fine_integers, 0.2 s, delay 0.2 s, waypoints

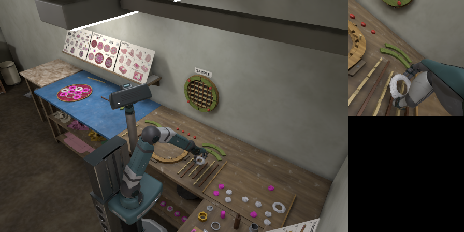R 193 529 100, 0 0 -100, 27 96 0, 66, tips 15 7 124, 24 88 126, 7 88 125. Base. Camera 812 -571 1393, -49 64 -59, 80 60 -1
19301,52896,9974,4243,31112,16,6631,1504,710,12446,2389,8837,12552,661,8845,12492,0,0,0

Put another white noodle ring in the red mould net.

19303,52928,9997,4407,31102,-35,5257,1518,1712,12428,2358,8472,12567,649,8255,12433,-7381,13,-31
